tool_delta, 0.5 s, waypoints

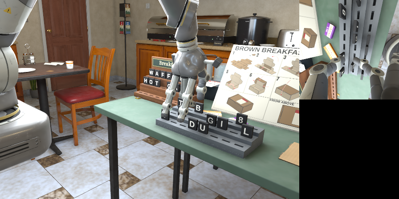R 156 226 763, 24 94 24, -66 34 -67, 22, tips 0 -24 176, 30 123 159, 0 22 178, -30 125 157. Base. Camera 340, 0 29 96, 100 -1 0

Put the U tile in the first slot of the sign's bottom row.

R560551506498500500501t500500500i500502498m500500500r500499500 B500500499
